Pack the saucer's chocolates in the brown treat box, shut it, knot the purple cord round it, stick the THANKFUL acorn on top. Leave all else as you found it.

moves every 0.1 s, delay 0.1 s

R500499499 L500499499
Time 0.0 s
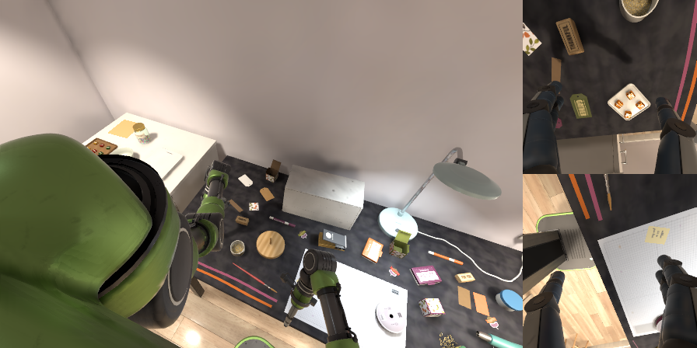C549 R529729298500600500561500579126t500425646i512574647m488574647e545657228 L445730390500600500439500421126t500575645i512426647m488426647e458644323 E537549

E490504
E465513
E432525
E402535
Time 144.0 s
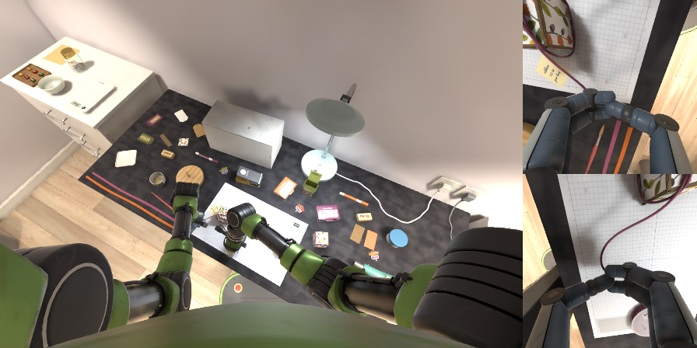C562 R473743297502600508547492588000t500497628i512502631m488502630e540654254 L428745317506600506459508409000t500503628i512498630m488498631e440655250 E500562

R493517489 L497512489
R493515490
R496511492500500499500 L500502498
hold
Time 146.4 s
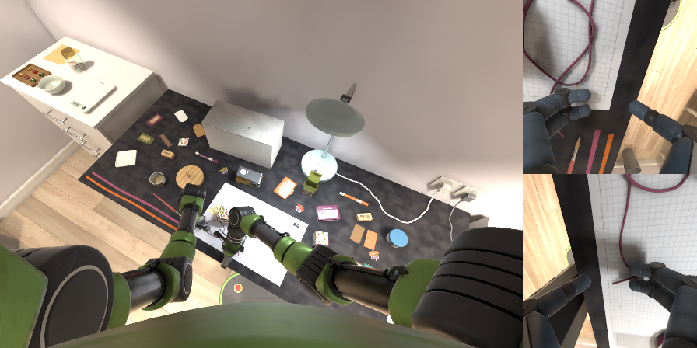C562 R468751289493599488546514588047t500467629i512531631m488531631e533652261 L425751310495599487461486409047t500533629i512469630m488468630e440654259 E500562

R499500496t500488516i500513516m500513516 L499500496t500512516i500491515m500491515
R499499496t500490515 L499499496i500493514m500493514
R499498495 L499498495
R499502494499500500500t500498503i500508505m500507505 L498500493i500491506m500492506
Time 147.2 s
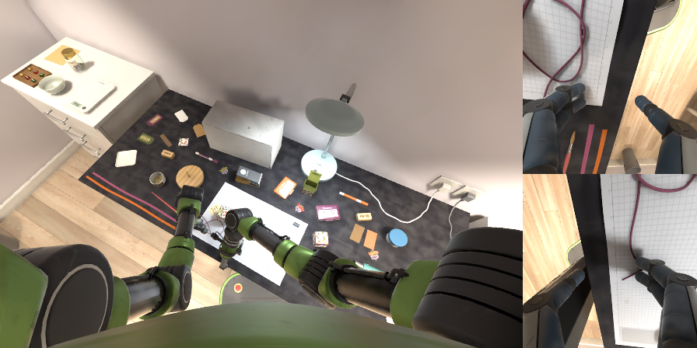C562 R466748287494599490547512588072t500455645i512544648m488545647e534653260 L424748308495599489461488409071t500545645i512456647m488457648e440655254 E500562

R498499492 L498499492
R498498493t500501500i500503499m500503500 L498498492t500499500i500495499m500494499
R498497493t500507500i500496499m500496499 L498498492t500494500i500503499m500502499
R499494493t500499500i500498499m500499499 L498495493500500501500t500488499i500510499m500509499
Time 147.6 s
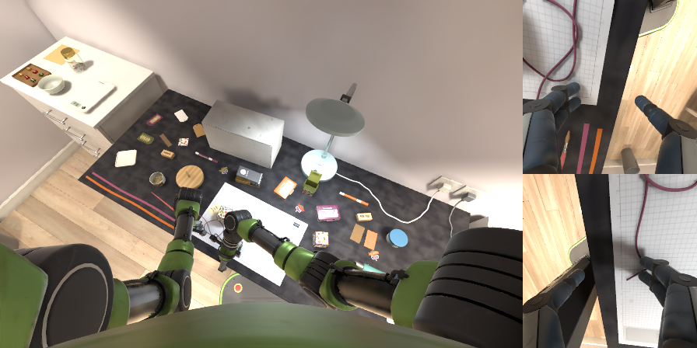C562 R465747285494599488547513587077t500455645i512550647m488549648e535653258 L423747305495599488461487409077t500545645i512450648m488450648e440655251 E500562

R499481495500501501500i500497499m500498499 L496485496508501503500t500503500i500499499m500499499
R500468500500504500500t500500499i500499500 L494475500515501505500t500503496i500504496m500505496
R498463512500512498500t500508498i500495500m500496500 L494472504516501503500t500496486i500511485m500511485
R497467525500523496500t500502500i500498500m500499500 L495475509511500499500i500512486m500512486
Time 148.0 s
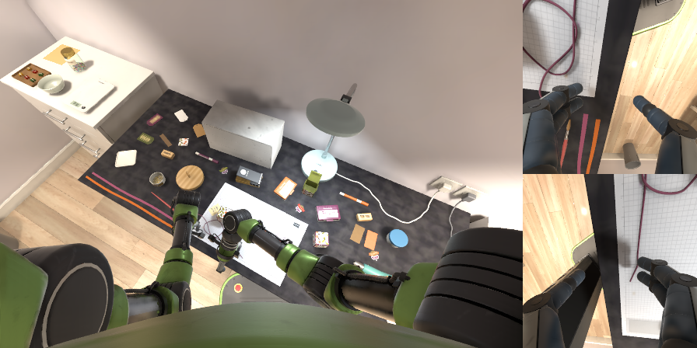C562 R465741284493599488549513586072t500457645i512546647m488546647e537654255 L422743304492600497461494408069t500542643i512456645m488456645e441655244 E500562

R494475540501535495500t500497501m500498500 L495482514507500495500t500497499i500502500m500502500
R493481551502544494500 L495488518505500492500t500494498i500503500m500503500
R492485557502550494500 L496491520504501491500t500499499i500501499m500502499
R491486559503552494500 L497493520504501490500t500494495i500507494m500507494
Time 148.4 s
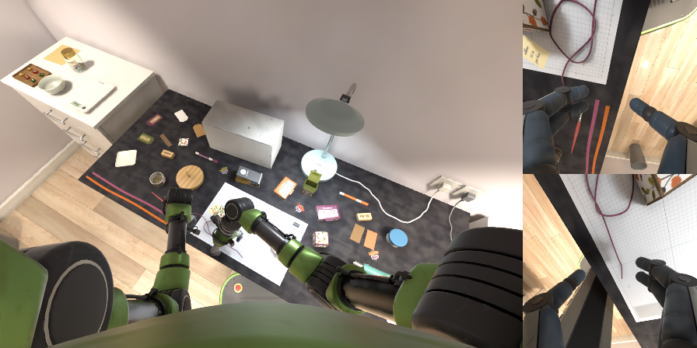C562 R463733298496600491579509561071t500456645i512544647m488545647e539654256 L420737309498600506461505408051t500533635i512465638m488465638e441655240 E500562

R492486558503552495500t500499500 L497493520504501490500t500492495i500507495m500507495
R492486558504552495500 L497493519504500490500t500491496i500507497m500506497
R492486558505552496500 L497493519504500490500t500504499i500497498m500497498
R491487555505550497500 L497493519504500490500t500508501
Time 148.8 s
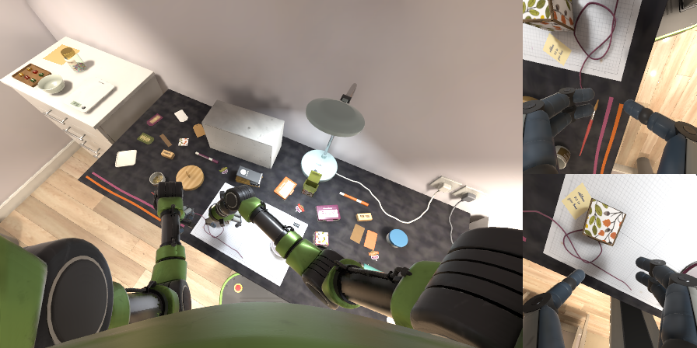C562 R460728317499600495600502506072t500455645i512544647m488544647e537653259 L419734316509599510461513409035t500525630i512473632m488473632e441655245 E500562

R493491540504536499500 L498495513i500494500m500495500
hold
R499498507502507500500
Lm500499500
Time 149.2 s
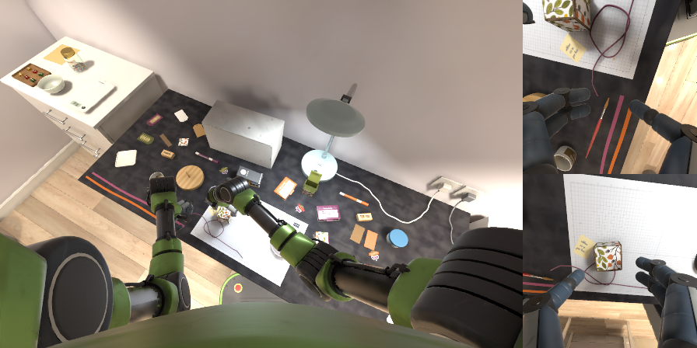C562 R458726329499600499595500468072t500455645i512544647m488544647e534652263 L419733320517598513462518409049t500534631i512467632m488468632e440655248 E500562

hold
hold
hold
hold
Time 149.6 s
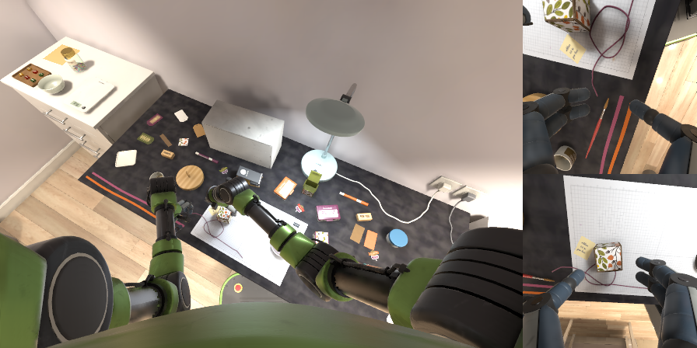C562 R458725330499600500594500467072t500455645i512544647m488544647e533652263 L419733321517598513462519409050t500534631i512467632m488467632e440655249 E500562

R502500499 L502500500
hold
hold
hold
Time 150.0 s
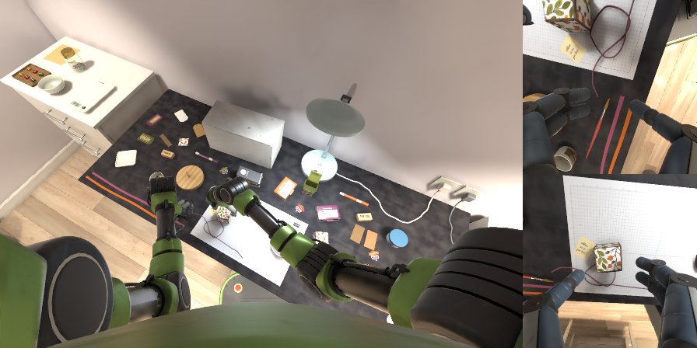C562 R458726330500600500594500467072t500455645i512544647m488544647e533652263 L419733321516598513462518409050t500534631i512467632m488467632e440655248 E500562

hold
R499514499500502500500 L500500502499500499500t500496499i500504499m500504499
R497528499501503499500 L500501504t500489499i500512499m500512499
R496539498501503499500 L499502506498500499500
R497542498 L499502507497499499500t500489499i500511499m500512499
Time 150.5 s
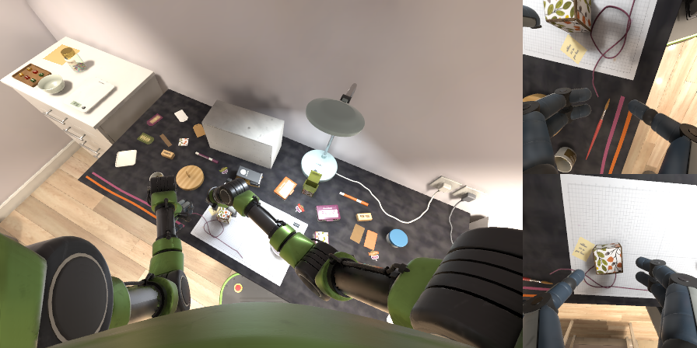C562 R458729330500600500594500465072t500455645i512544647m488544647e532651264 L419733321517598512463518409042t500530631i512471632m488471631e439655250 E500562

R499541498500501500500 L500502508496499499500t500498499i500502499m500501499
R501539499t500503495i500496495m500496495 L500502507496499499500t500496498i500503499m500503499
R501527499t500512484i500488484m500488484 L500502507497499499500t500497500i500503500m500502500
Rt500512485i500488485m500488485 L500502507497499499500t500497499i500502499
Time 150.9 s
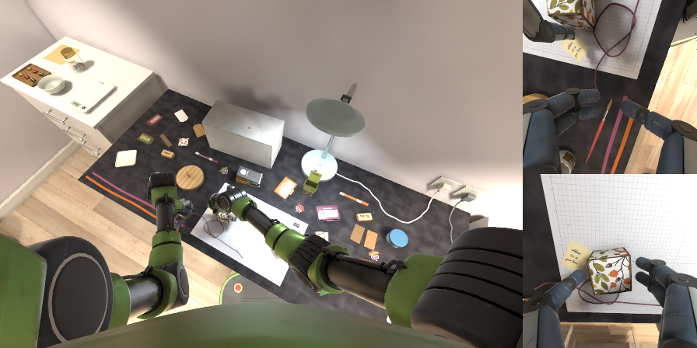C562 R457743329501600500593499464070t500456645i512543646m488543646e528649268 L419734324518598509464515408025t500522629i512479631m488479630e438655255 E500562

Rt500505496i500500499m500500499 L500502507497499499500t500496498i500503499m500503499
Rt500502501i500501502m500501502 L500502507497499499500t500500501i500501500m500501500
Rt500503502i500498502m500498502 L499502507497499499500t500499500i500501500m500501500
Rt500505498i500495497m500495497 L499502507497499499500t500499502i500502501m500503501
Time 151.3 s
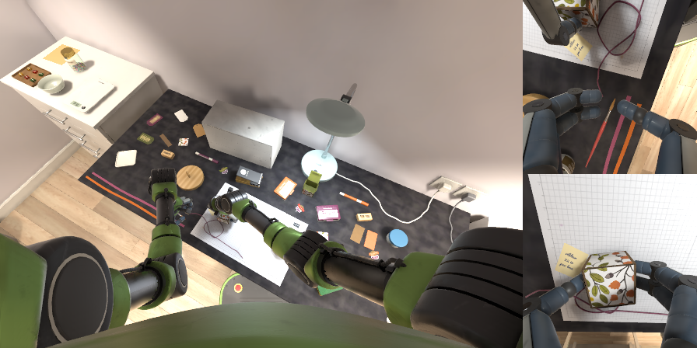C562 R457747329501600500593499464054t500465634i512536637m488536637e526648269 L418735326519598505465512407018t500518628i512482630m488482630e437654260 E500562

L499502507497499499500t500499500i500501500m500501500
L500502507497499499500t500497498i500502499m500502499
Lt500499500i500501500m500501500
Rt500503499 Lt500497499i500502499m500502499
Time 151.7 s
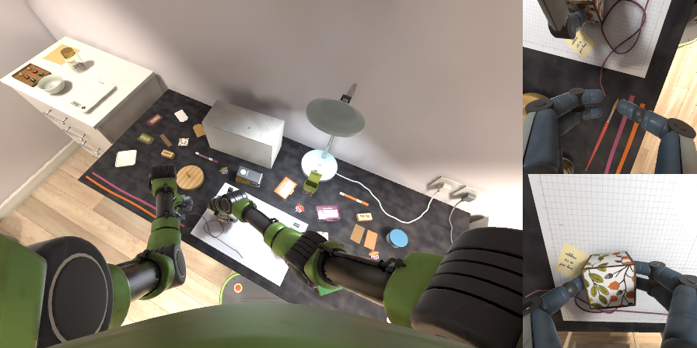C562 R457747329501600500593500464050t500467633i512534635m488534635e526648269 L418737329521598502466509406016t500517629i512484630m488484630e435653265 E500562

Lt500497499i500502499m500503499
Lt500500501i500500501m500501500
Li500500501m500500501
Lm500499501
hold
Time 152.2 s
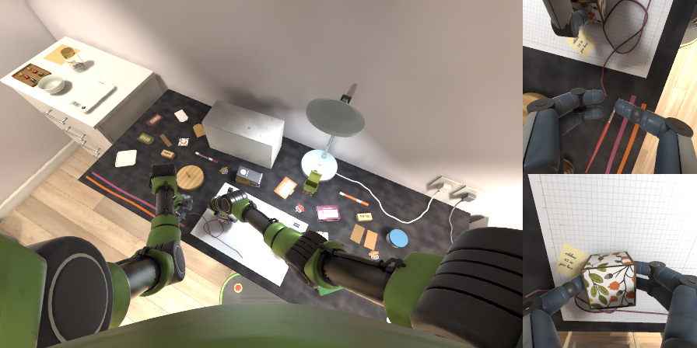C562 R457747329500600500593500464050t500467633i512534635m488534635e526648269 L418737329521598501466508406013t500515629i512485630m488485630e435653266 E500562

Lt500501500
R500499500
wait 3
R500488497500501500500
R499480495500502500500
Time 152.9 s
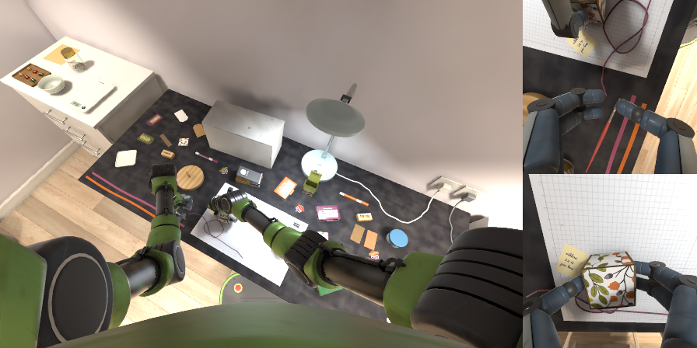C562 R457747330501600500593500464050t500467633i512534635m488534635e526648270 L418737329521598501466508406014t500516629i512485630m488485630e435653266 E500562

R493480488501506501500
R487487482501510501500
R482495477500514500500
R480498476500515500500
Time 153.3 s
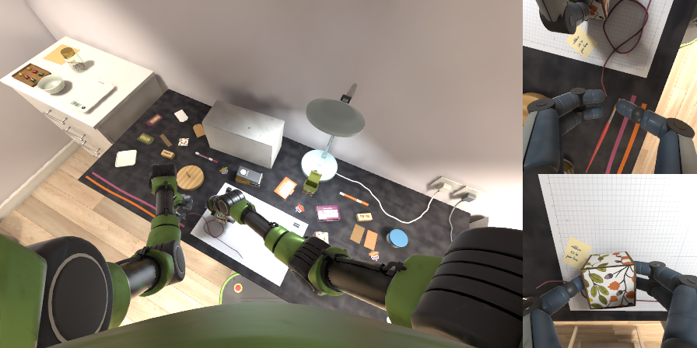C562 R455742327500600500591500459050t500467633i512534635m488534635e528650265 L418737329521598501466508406014t500516629i512485630m488485630e435653266 E500562

R484500482
R491500489500506501500
hold
hold
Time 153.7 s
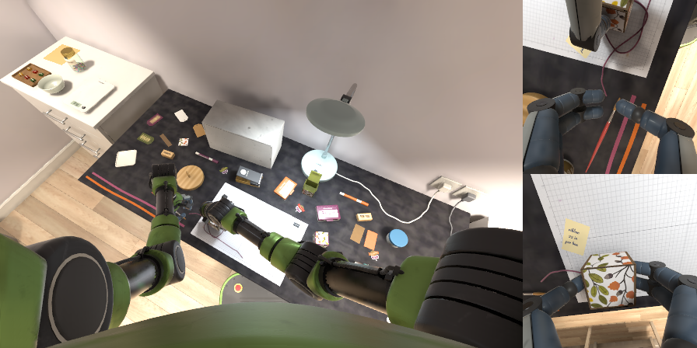C562 R449742321500600500585500447050t500467633i512534635m488534635e527650263 L418737329521598501466508406014t500516629i512485630m488485630e435652267 E500562

hold
hold
R501505500500498500500
R501511500500496500500
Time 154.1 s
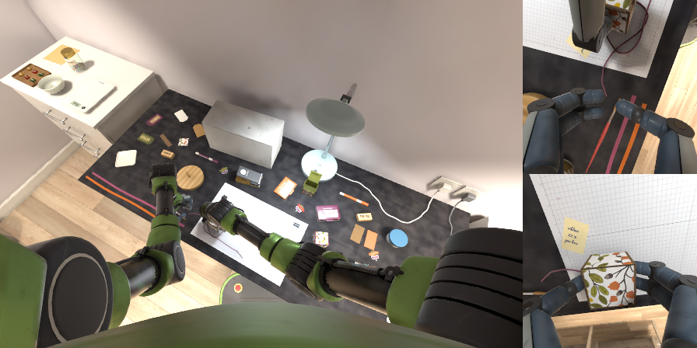C562 R449742320500600500584500446050t500467633i512534635m488534635e527650263 L418737329521598501466508406014t500516629i512485630m488485630e435652266 E500562

R501514500500496500500
R502513499
R502508499
hold
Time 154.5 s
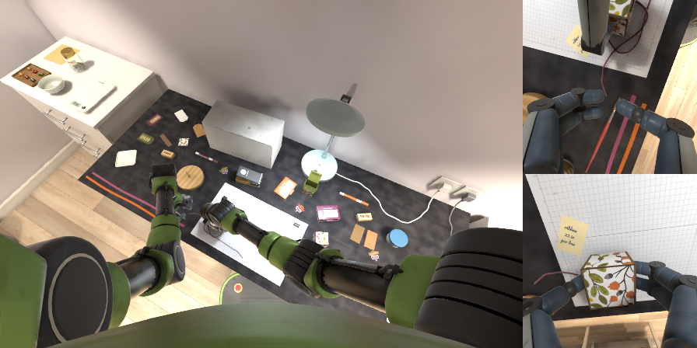C562 R449746321500600500586500450050t500467633i512534635m488534635e525649265 L418737329521598501466508406014t500516629i512485630m488485630e435652266 E500562

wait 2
Ri500498500m500498500
Rt500501500i500499500m500499500
Rt500499501i500501501m500501501
Rt500498503i500502503m500502503
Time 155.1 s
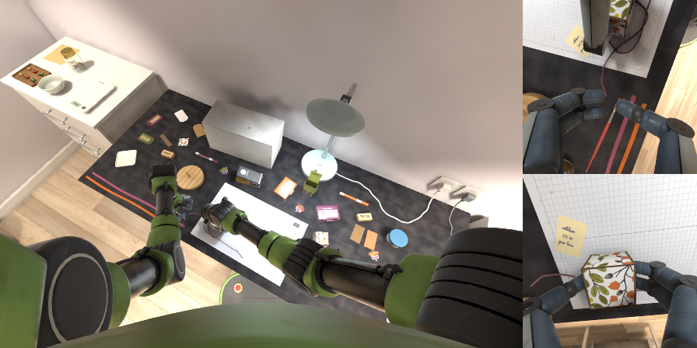C562 R449747321500600500586500450051t500466634i512534635m488534635e524649265 L418737329521598501466508406014t500516629i512485630m488485630e435653266 E500562

Rt500497505i500504505m500504505
Rt500496507i500504507m500504507
Rt500494507i500504506m500504506
Ri500503503m500503503
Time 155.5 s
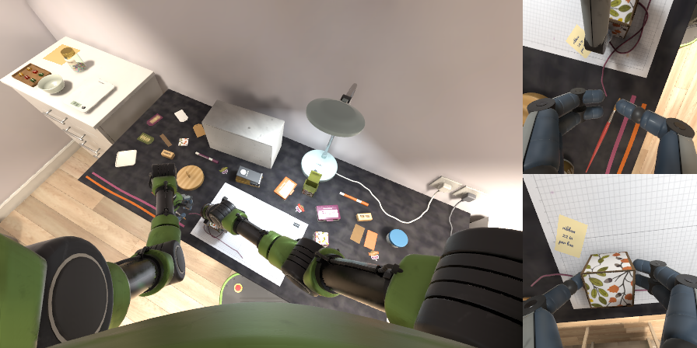C562 R449747321500600500586500450060t500462640i512539642m488539642e524649265 L418737329521598501466508406014t500516629i512485630m488485630e435652266 E500562

Rt500496502i500502501m500502501
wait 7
R500497499500499500500
R500482499500496500500
R501467498500493499500t500504494i500496494m500496494
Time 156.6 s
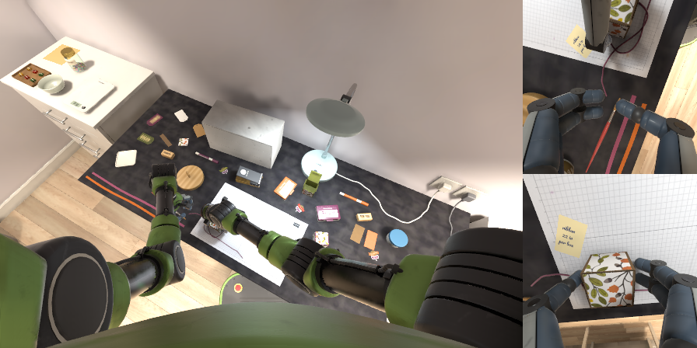C562 R449747321500600500587500450067t500457643i512541644m488542644e524649265 L418737329521598501466508406014t500516629i512485630m488485630e435652266 E500562

R503463495501487500500t500512487i500488487m500488487
R506471491501483499500m500488488
R508484487501478499500t500511492i500490493m500490493
R510492485501476499500t500509497i500491498m500491498
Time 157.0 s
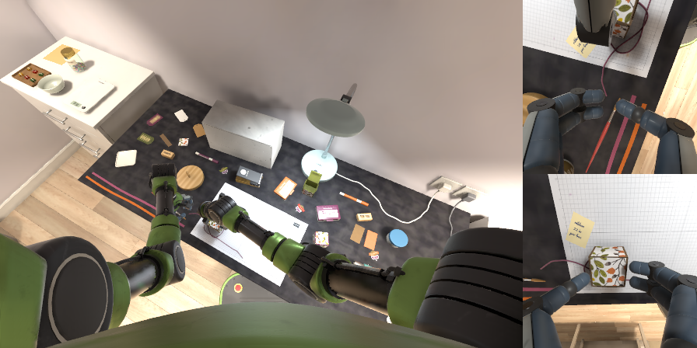C562 R450737319500600501592500461047t500467633i512531633m488531633e529651261 L418737329521598501466508406014t500516629i512485630m488485630e435652266 E500562

R511498484501475499500t500510499i500487499m500487499
R511499484501474499500i500494500m500494500 L501500500
R511500484500474499500t500504499i500498499m500498499 L506505501501500503500
R511501484500474499500t500503500i500497500m500497500 L511510503502500507500
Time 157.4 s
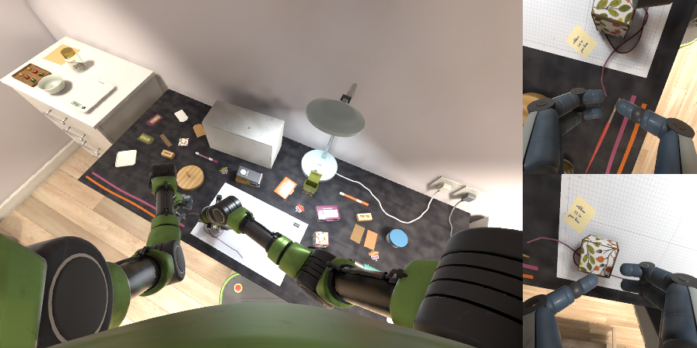C562 R453735315501600503599499488025t500478630i512520631m488520631e533652259 L418737329521598501466508406014t500516629i512485630m488485630e435652267 E500562

R511501484500474499500t500501500i500499500m500499500 L515515504503500509500
R511501483501474498500t500502499i500498499m500498499 L516516505504500510500
R511501483501473498500t500503500i500497500m500497500 L517517505504499510500
R511501483500473498500t500502500i500499500m500499500 L516516505505499510500
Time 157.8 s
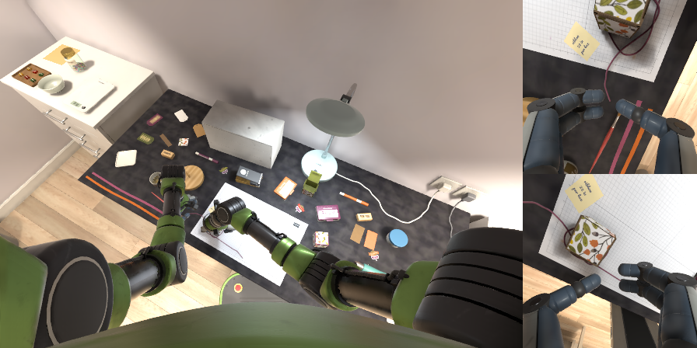C562 R456735310502600504598497518021t500480629i512519630m488518631e535653257 L421741331513599504466508406014t500516629i512485630m488485630e436653266 E500562

R511501484500474498500t500503498i500498499m500498499 L511511503
R511501484500474498500t500501500i500499500m500499500 L506505501502500504500
R511501483500474498500t500502499i500498499m500498499
R511501483500474498500t500499501i500500501m500500501
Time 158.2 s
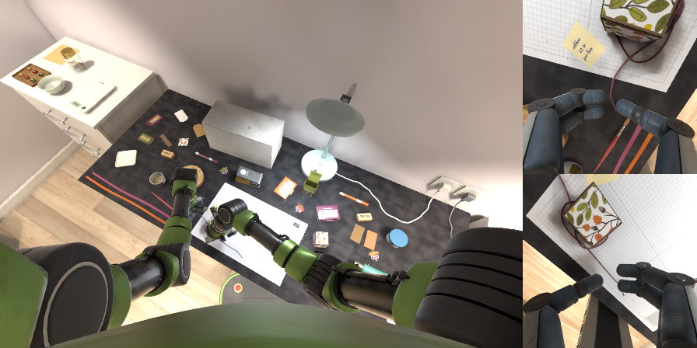C562 R460736304503600505588495547016t500483628i512516630m488516630e537653256 L425745333504600508466509407014t500516629i512485630m488485630e438653266 E500562

R511502483500474497500t500502500i500499500m500498500
R511503484500475497500t500500501i500500501m500500501
R510505485500476497500t500502499i500498499m500498499
R510509486500478498500t500500501i500499501m500500501
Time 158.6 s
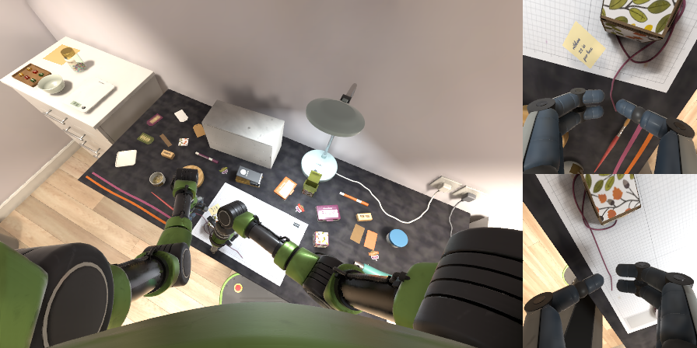C562 R463737299504600507570492571014t500484629i512516630m488515630e537654255 L425746333503600508465509407014t500516629i512485630m488485630e438653266 E500562

R508519489500483498500
R506527492500488499500
R503524496
hold
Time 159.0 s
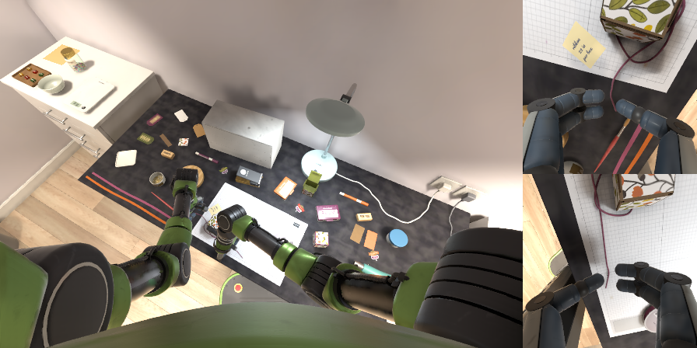C562 R466742295505600508553491584014t500484630i512515631m488515631e536653256 L425745333503600508465509407014t500516629i512485630m488485630e438653266 E500562

hold
R501500499500500500500
hold
hold
R500509498 L501510499500502500500
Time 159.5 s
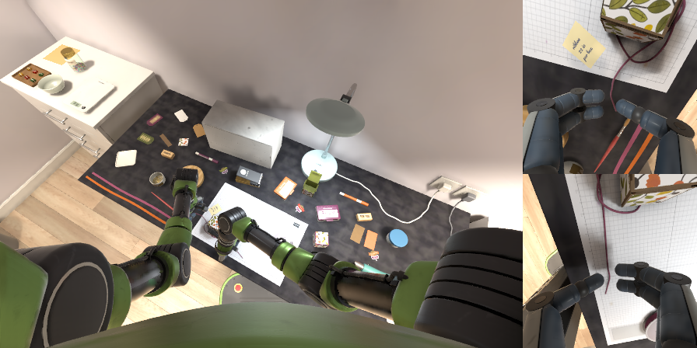C562 R466746295505600508551491585014t500484630i512515631m488515631e535653257 L425746333503600508465509407014t500516629i512485630m488485630e438653266 E500562

R500519498 L501519499500503500500
R500524498499500500500 L501524499
R500522499t500504500i500495500m500495500 L500521499t500496500i500504500m500504500
R500514498t500505500m500494500 L500514498t500495500i500505500m500505500
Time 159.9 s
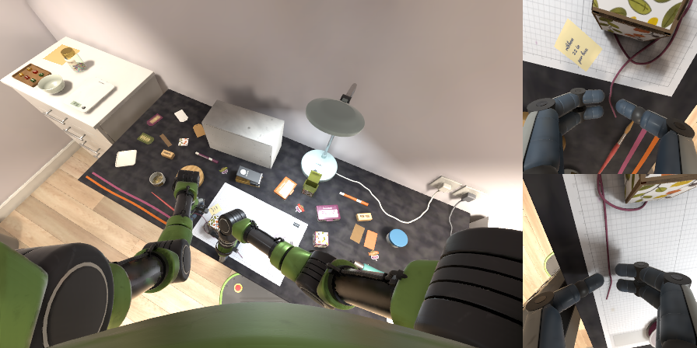C562 R466750295505600508551491585014t500484630i512515631m488515631e532652259 L425750333503600508463508407014t500516629i512485630m488485630e438652269 E500562

R499507497t500505500i500494500 L500507497t500495500
R500503496t500504500i500494499m500494499 L500502496t500496501i500505500m500505500
R500502496t500504501i500494499m500494499 L500502495t500496501i500505500m500505500
R500502496t500503501i500494499m500494499 L499501496t500497501i500505500m500505500
